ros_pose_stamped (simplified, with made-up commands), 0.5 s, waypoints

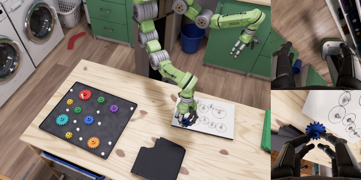R 629 -303 111, 25 -7 -97, 25 97 0, 16, tips 18 -16 146, 18 16 146, -18 12 145, -18 -12 145. L 397 350 97, 0 0 -100, 0 -100 0, 126, tips 18 74 147, 18 -74 147, -18 -74 147, -18 74 147. Base. Camera 1037 -808 1148, -55 30 -78, 52 85 -4
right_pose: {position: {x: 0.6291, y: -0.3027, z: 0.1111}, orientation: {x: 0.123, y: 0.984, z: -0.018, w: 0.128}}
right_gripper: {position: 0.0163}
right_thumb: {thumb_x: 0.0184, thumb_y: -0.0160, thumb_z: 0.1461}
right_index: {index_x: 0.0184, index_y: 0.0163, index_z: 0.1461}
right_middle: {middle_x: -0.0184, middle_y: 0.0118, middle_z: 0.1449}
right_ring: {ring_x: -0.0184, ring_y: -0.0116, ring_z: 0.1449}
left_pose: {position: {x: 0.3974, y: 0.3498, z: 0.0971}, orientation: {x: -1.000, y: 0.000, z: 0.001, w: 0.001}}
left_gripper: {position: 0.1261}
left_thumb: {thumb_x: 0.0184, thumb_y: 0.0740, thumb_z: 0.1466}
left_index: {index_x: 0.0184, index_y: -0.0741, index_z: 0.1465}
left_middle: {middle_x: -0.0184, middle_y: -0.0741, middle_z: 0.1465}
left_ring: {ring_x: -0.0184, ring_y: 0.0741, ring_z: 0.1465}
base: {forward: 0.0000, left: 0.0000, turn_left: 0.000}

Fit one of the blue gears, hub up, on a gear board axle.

right_pose: {position: {x: 0.7297, y: -0.1334, z: 0.1020}, orientation: {x: -0.047, y: 0.991, z: 0.007, w: 0.129}}
right_gripper: {position: 0.0012}
right_thumb: {thumb_x: 0.0184, thumb_y: -0.0133, thumb_z: 0.1451}
right_index: {index_x: 0.0184, index_y: 0.0120, index_z: 0.1448}
right_middle: {middle_x: -0.0184, middle_y: 0.0119, middle_z: 0.1448}
right_ring: {ring_x: -0.0184, ring_y: -0.0119, ring_z: 0.1448}
left_pose: {position: {x: 0.3976, y: 0.3504, z: 0.0967}, orientation: {x: -1.000, y: 0.000, z: 0.000, w: 0.000}}
base: {forward: 0.0000, left: 0.0001, turn_left: 0.000}
